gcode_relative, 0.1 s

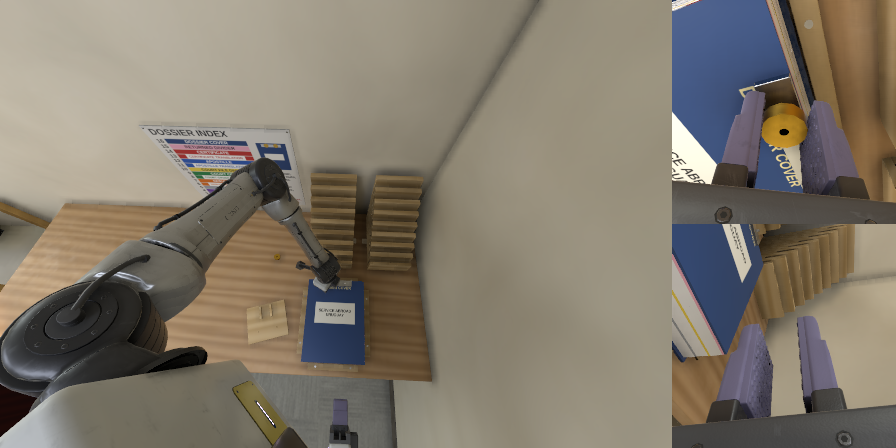R 103 -67 159, 77 63 -9, 7 6 100, 20. L 341 208 88, 0 0 -100, 98 19 0, 27. Base. Head 42 62. Camera 208 43 950, 35 31 -88, 67 -74 0

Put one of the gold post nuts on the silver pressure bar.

T2 G91 G1 X0.0 Y0.0 Z0.0 A0.0 B0.0 C0.0 S41.8
